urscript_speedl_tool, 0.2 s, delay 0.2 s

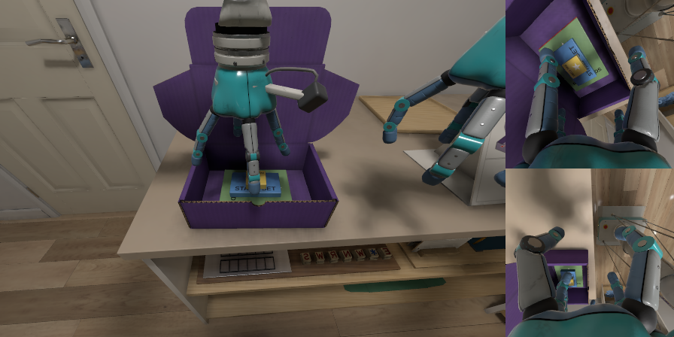R 223 127 172, -1 100 0, -71 -1 -71, 92, tips 0 -53 123, 53 0 123, 0 52 123, -53 0 123. L -13 173 232, -1 100 0, 21 1 -98, 126, tips 0 73 123, 69 0 126, 0 -71 124, -74 0 123. Base. Head 0 41. Camera 304, 0 66 75, 100 0 0

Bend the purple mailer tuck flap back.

speedl(in_tool([-0.096, -0.115, -0.087, -0.60, -0.66, 0.03]), a=5) # right
rq_move(122) # right
set_thumb([0.000, 0.040, 0.000]) # right
set_index([-0.035, 0.000, 0.000]) # right
set_middle([0.000, -0.040, 0.000]) # right
set_ring([0.035, 0.000, 0.000]) # right
speedl(in_tool([-0.140, -0.028, 0.027, -0.28, 0.41, -0.64]), a=5) # left
rq_move(38) # left
set_thumb([0.000, -0.037, -0.001]) # left
set_index([-0.038, 0.000, 0.001]) # left
set_middle([0.000, 0.039, -0.001]) # left
set_ring([0.041, 0.000, 0.001]) # left
set_base([0.000, 0.000, 0.00])
set_head([0.00, 0.00])
